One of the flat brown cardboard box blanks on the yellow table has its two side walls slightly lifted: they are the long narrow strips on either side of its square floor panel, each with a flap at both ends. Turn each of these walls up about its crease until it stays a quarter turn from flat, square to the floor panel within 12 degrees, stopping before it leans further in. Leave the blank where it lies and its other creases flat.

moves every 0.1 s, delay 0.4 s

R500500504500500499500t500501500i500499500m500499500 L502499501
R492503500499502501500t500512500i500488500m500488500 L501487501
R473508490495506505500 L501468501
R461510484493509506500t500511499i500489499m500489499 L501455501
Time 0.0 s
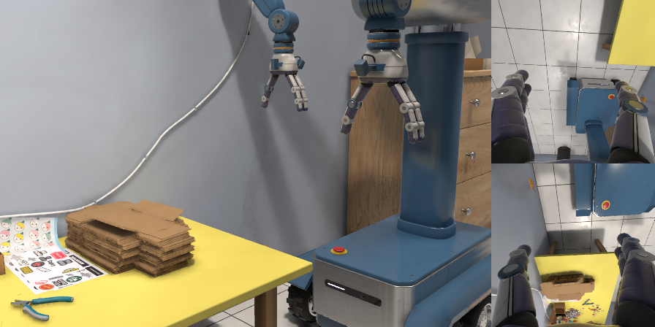C512 R526535627499600499569500428126t500425646i512574647m488574647e494410658 L563536487500600500431500572126t500575645i512426647m488426647e595405517

R457509482492510505500t500507499i500490499m500490499 L501452502
R458507481492509505500t500506500i500489500m500489500 L501452501
R457505480492508505500t500506500i500488500m500488500 L501451501
R458503480492507504500t500506500i500489500m500489500 L501453501
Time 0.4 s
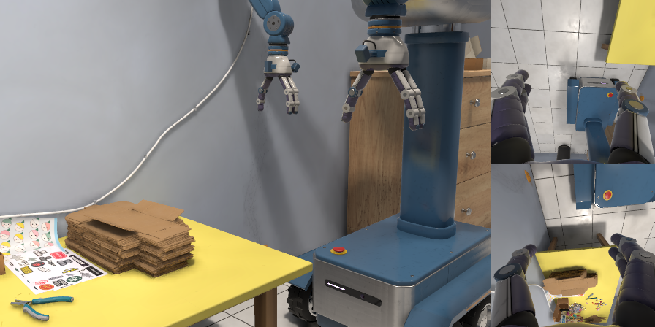C512 R517538622494600494563499423108t500437646i512562647m488562647e494410655 L563525487500600500431500572126t500575645i512426647m488426647e598396520

R457501479492507504500t500507500i500495500m500495500 L501453501
R463499483494506503500t500508500i500496500m500496500 L501458501
R472498488495504502500t500503500i500499500m500499500 L501468501
R483497493496503501500t500506501i500491500m500491500 L501481501
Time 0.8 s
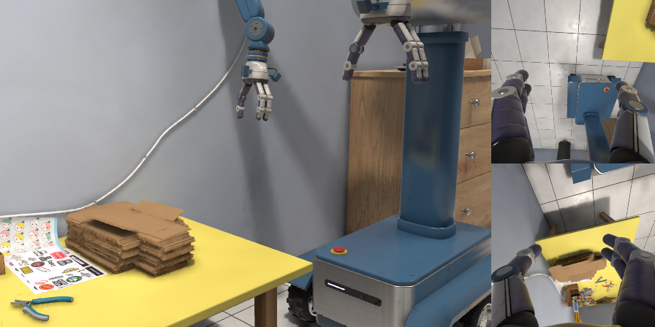C512 R499541612487598484554494416087t500444646i512549647m488549647e494408649 L563505487500600500431500572126t500575645i512426647m488426647e604383526

Rt500503500i500499500m500499500
Rt500505500i500497500m500497500
R500498503t500502499i500503500m500503500
hold
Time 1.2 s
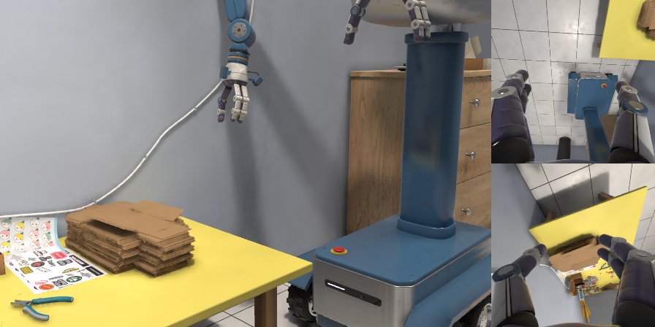C512 R486542604484596478548489413077t500450646i512545647m488545647e495408645 L563491487500600500431500572126t500575645i512426647m488426647e609375531

hold
hold
R501498505 L502498501
hold
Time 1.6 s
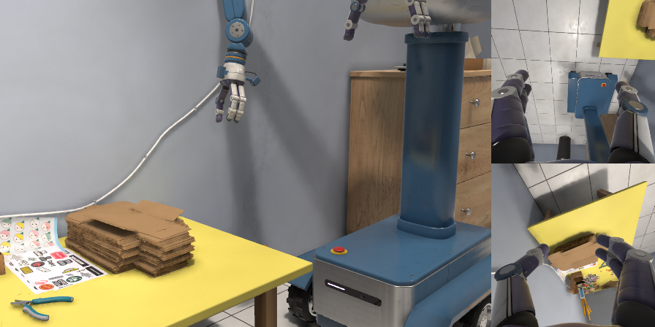C512 R486541604483596478548488413072t500454645i512544647m488544647e495408645 L563491487500600500431500572126t500575645i512426647m488426647e609375531

hold
hold
hold
R498497502
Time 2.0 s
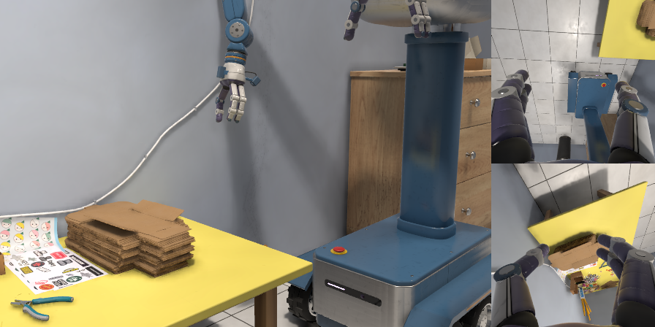C512 R486541604483596478548488413073t500454645i512544647m488544647e495408646 L563490487500600500431500572126t500575645i512426647m488426647e609375531

R493497499499501501500
R485496493498502501500
R475495486497503501500
R465491481496504501500
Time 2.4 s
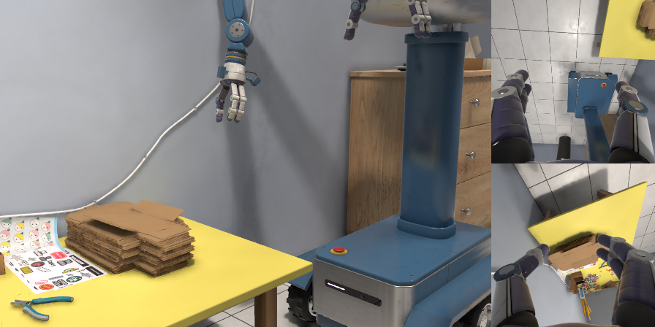C512 R486541604483596478548488413073t500454645i512544647m488544647e495408646 L564490487500600500431500572126t500575645i512426647m488426647e609375531

R458487476495505501500
R453482472495506501500
R451476469496506500500
R448472465499507500500
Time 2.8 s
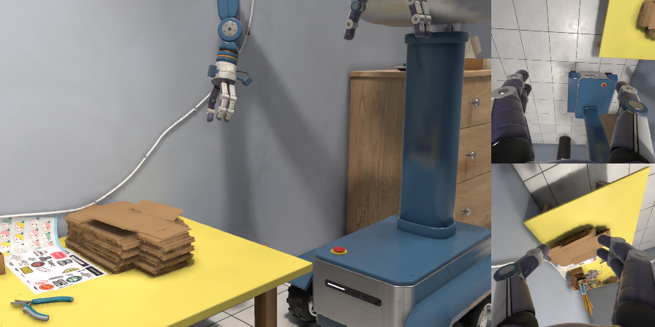C512 R476540598481595475544485411073t500454645i512544647m488544647e496407640 L564490487500600500431500572126t500575645i512426647m488426647e609375531

R448468463502508502500
R450462463504511504500 L502499501
R455456463505513506500
R459452465505515509500
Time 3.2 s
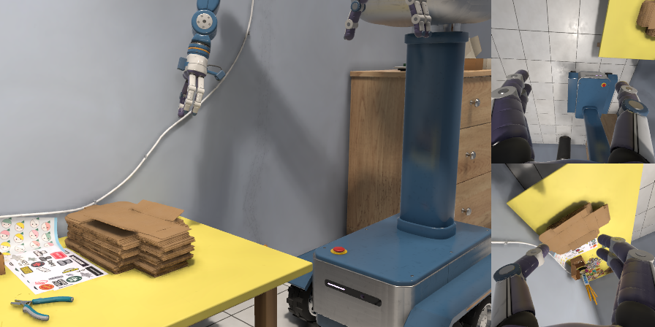C512 R455533582479593471536480409073t500454645i512544647m488544647e498406629 L564490487500600500431500572126t500575645i512426647m488426647e609375531

R464449466504516511500
R470448469503516512500
R476448472502516513500
R483451476500516513500
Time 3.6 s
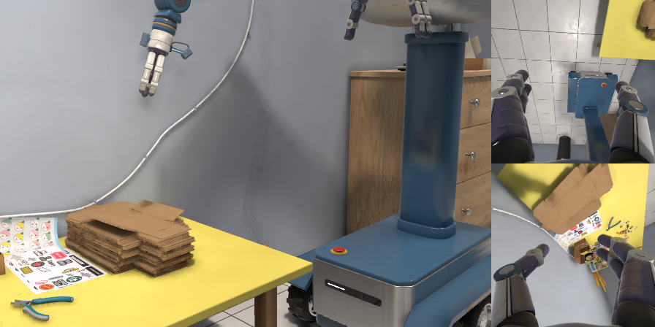C512 R434515565468593482521489403073t500454645i512544647m488544647e504405615 L564490487500600500431500572126t500575645i512426647m488426647e610375531

R489456481499514512500
R494465487498511510500
R497475492498508507500
R500486498499505505500
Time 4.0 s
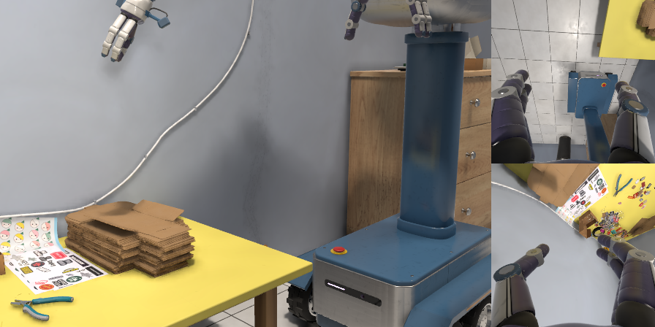C512 R422493552449586494499493400073t500454645i512544647m488544647e511405605 L564490487500600500431500572126t500575645i512426647m488426647e610375531

R502495502
R503498504500500501500
hold
hold
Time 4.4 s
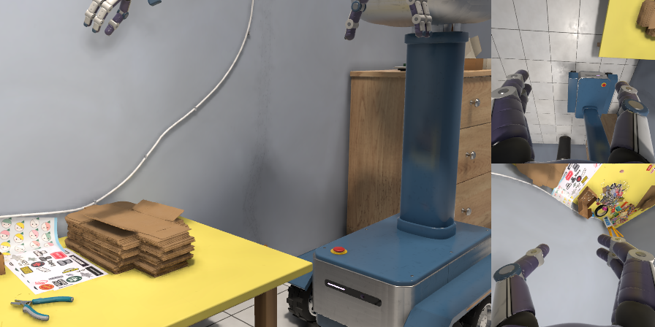C512 R420483547441580499488490401073t500454645i512544647m488544647e514405601 L564490487500600500431500572126t500575645i512426647m488426647e610375531

R503499504
hold
R503500504 L501500501
R503502504e493533492 L501503501e489518490
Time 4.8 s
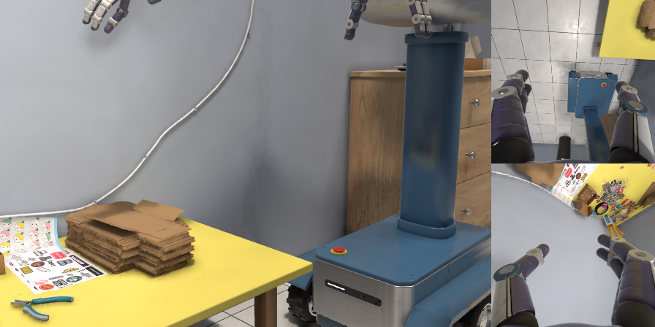C512 R420482547440580499488490401073t500454645i512544647m488544647e514405601 L564490487500600500431500572126t500575645i512426647m488426647e610375531

R503506504e493537492 L501506501e489522491
R504509504e494540493 L501509501e490525491
R504512504e494543493 L501512501e490528491
R503515503e494546492 L501515501e489531491
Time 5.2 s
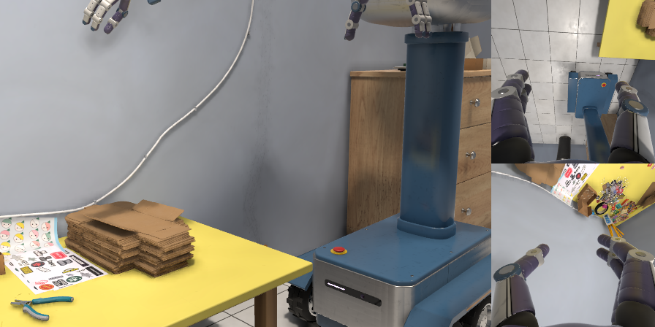C512 R419483547440580499488490401073t500454645i512544647m488544647e514406601 L564491487500600500431500572126t500575645i512426647m488426647e609376531

R503519503e493549492 L501519501e489533490
R503521504e493550492 L501522501e488535490
R503524504e493552493 L501525501e488537489
R503522504e493550493 L501522501e489535490
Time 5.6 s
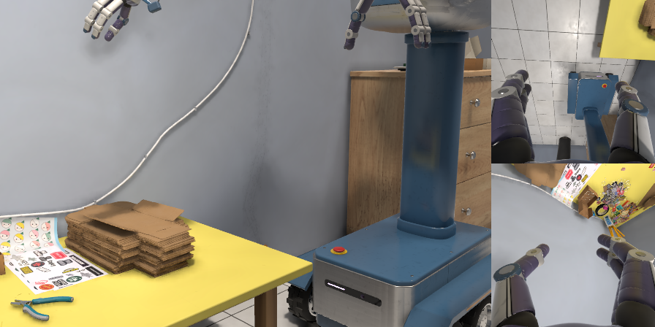C512 R420489547440580499488490401073t500454645i512544647m488544647e514412601 L564497487500600500431500572126t500575645i512426647m488426647e609382531

R504521504e494550493 L501521502e489535490
R504519504e494549493 L501519501e490534491
R503519503e494549493 L502519501e491535491
R503520503e494550493 L502521501e490535491
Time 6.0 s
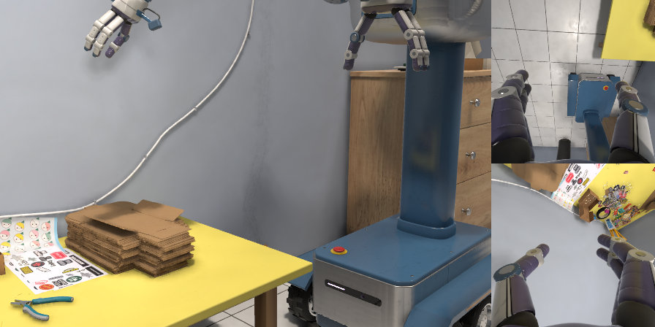C512 R419499546440580499488490401073t500454645i512544647m488544647e514421601 L564507487500600500431500572126t500575645i512426647m488426647e609391530

R503519504e494548493 L501520501e490534491
R503520504e494548493 L501520501e490534491
R503519504e494547494 L501518501e490534491
R504518504e494547494 L501518501e491533492
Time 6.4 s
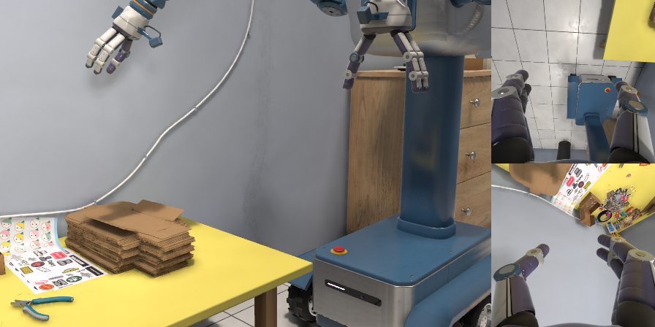C512 R420508546440580499488490401073t500454645i512544647m488544647e514430601 L564516487500600500431500572126t500575645i512426647m488426647e609400530

R503519503e495548494 L501519501e491534492
R503521503e494549493 L501522501e490535491
R503519503e494546494 L501519501e490533491
R503518504e495545494 L501519501e491533492
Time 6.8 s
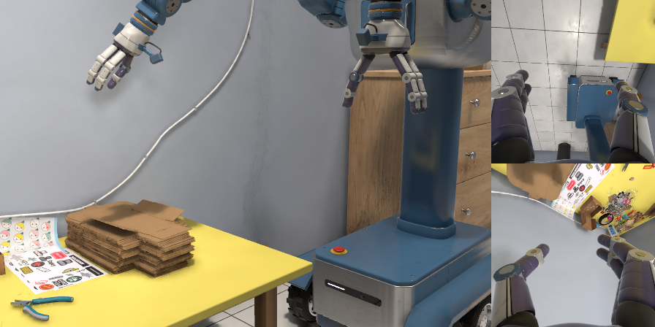C512 R420517547440580499488490401073t500454645i512544647m488544647e513439601 L564525487500600500431500572126t500575645i512426647m488426647e609409530

R503519504e495547494 L501520501e491534492
R503520504e495547494 L501520501e491534492
R503519503e495546494 L501519501e491533492
R503518503e495546494 L501519501e491533492
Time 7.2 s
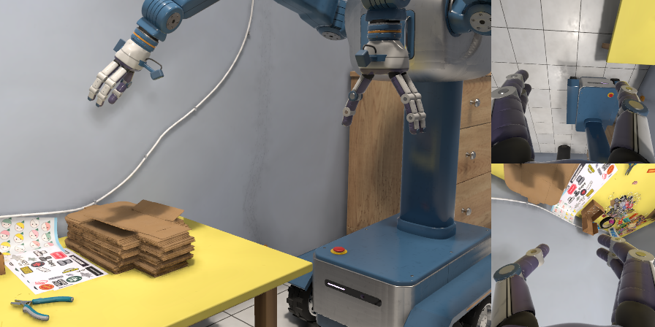C512 R419526546440580499488490401073t500454645i512544647m488544647e513448600 L564534487500600500431500572126t500575645i512426647m488426647e609418530

R504520503e495547494 L501521501e491534491
R503521503e495547494 L501521501e491534492
R503520503e495546494 L501520501e491533492
R503520503e495545494 L501520501e491533492
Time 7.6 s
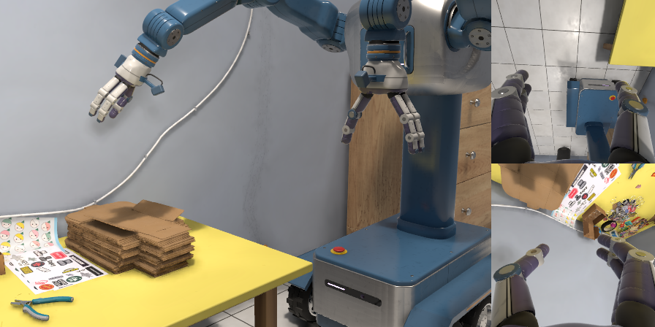C512 R419534547440580499488490401073t500454645i512544647m488544647e513458600 L564542487500600500431500572126t500575645i512426647m488426647e608427530

R503519503e495545494 L501520501e491533492
R503519503e495545494 L501519501e492533492
R503519503e495545495 L501520501e492533492
R503520503e495545495 L501520501e491533492
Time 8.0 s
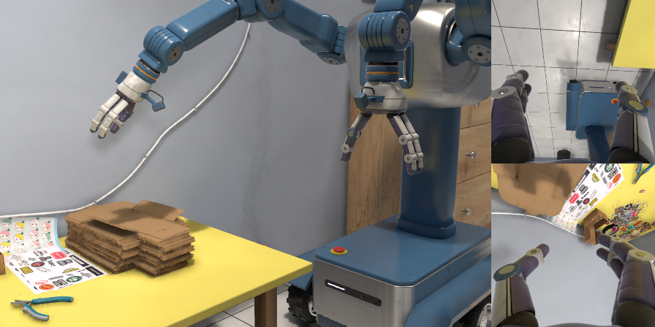C512 R420544547440580499488490401073t500454645i512544647m488544647e513467600 L564552487500600500431500572126t500575645i512426647m488426647e608436530

R503519503e495544495 L501519501e492532492
R503519503e495544495 L501519501e492532492
R503519503e495544495 L501519501e492533492
R503520503e495545495 L501521501e492533492
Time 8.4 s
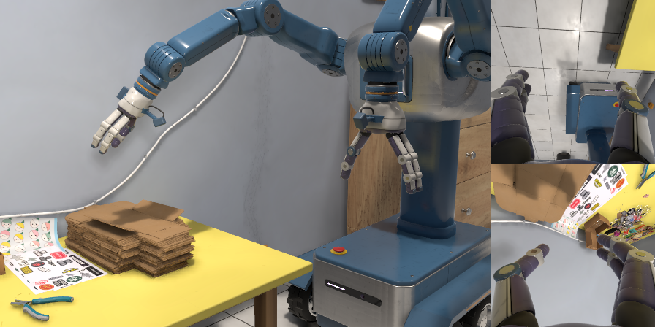C512 R420553547440580499488490401073t500454645i512544647m488544647e513476600 L564561487500600500431500572126t500575645i512426647m488426647e608445530

R502521503e495545495 L501522501e492534492
R502520503e495544495 L501521501e492533492
R503520503e495544495 L501520501e492532492
R503519503e495543495 L501519501e492532492
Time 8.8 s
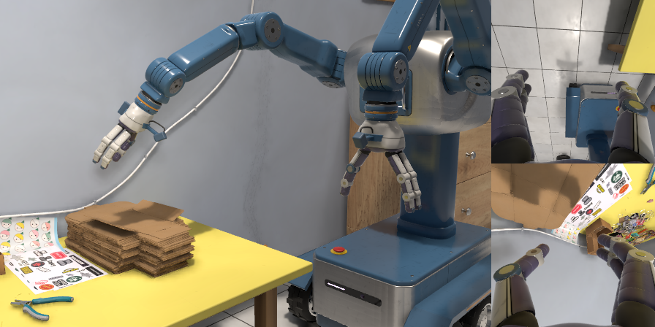C512 R420562547440580499488490401073t500454645i512544647m488544647e513485600 L564570487500600500431500572126t500575645i512426647m488426647e608454530

R503519502e496543495 L501519500e492532493
R503519502e495543495 L501519500e492532493
R503519503e496543495 L501519501e492532493
R502516503e496541496 L501517501e493531494
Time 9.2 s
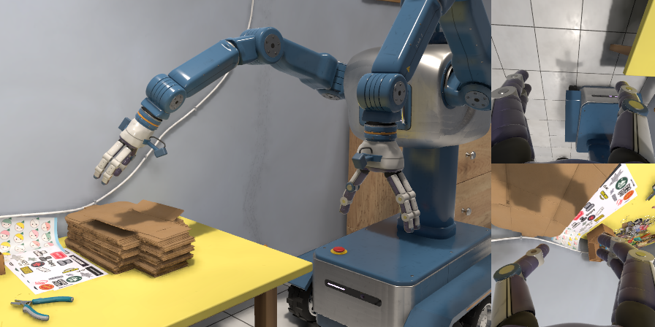C512 R420571547440580499488490401073t500454645i512544647m488544647e513495600 L564579487500600500431500572126t500575645i512426647m488426647e608463530

R502513503e496538496 L501513501e494528495
R503509503e496534495 L501510501e493524494
R503506503e496529495 L500506500e492519493
R503503502 L500503500
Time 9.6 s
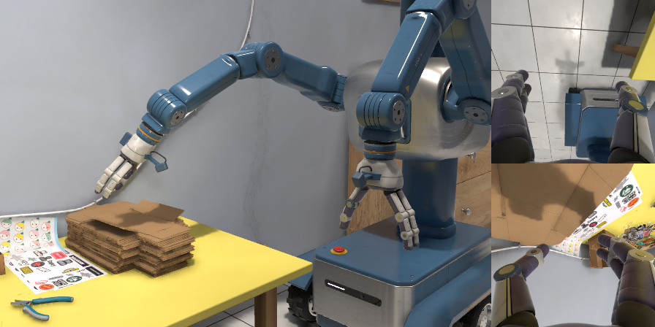C512 R420579547440580499488490401073t500454645i512544647m488544647e513504600 L564587487500600500431500572126t500575645i512426647m488426647e609472530

L501501501
hold
hold
hold
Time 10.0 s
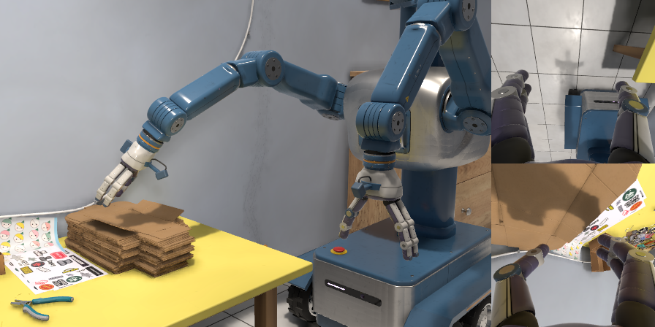C512 R420582547440580499488490401073t500454645i512544647m488544647e513507600 L564590487500600500431500572126t500575645i512426647m488426647e609476531

R499513494500501502500
R496525487501501504500
R499529491
R504521500500500502500
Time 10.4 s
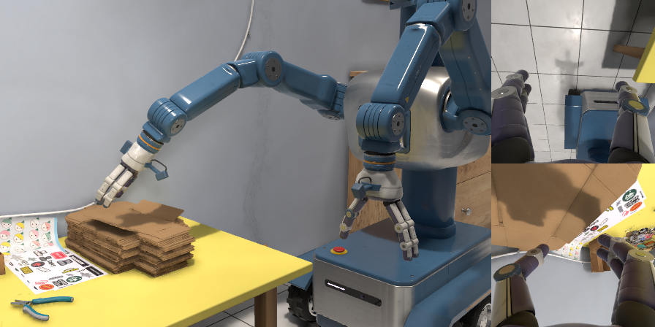C512 R420582546440580499488490401073t500454645i512544647m488544647e513507600 L564590487500600500431500572126t500575645i512426647m488426647e609476531

R505514504
R505512505
R505511505
R505508505
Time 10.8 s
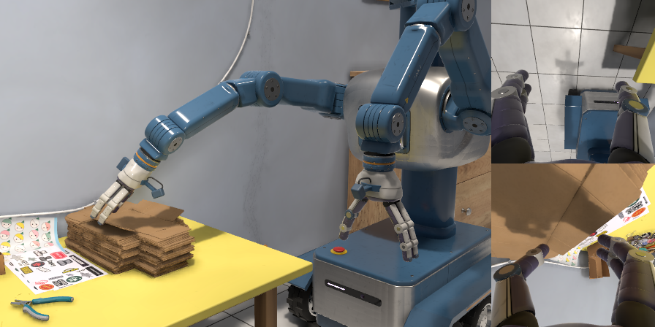C512 R418593542437578501487491401073t500454645i512544647m488544647e512521596 L564590487500600500431500572126t500575645i512426647m488426647e609476531

R505508505499498497500t500499501
R505507506497495494500
R505506506493492491500
R505505507490491489500
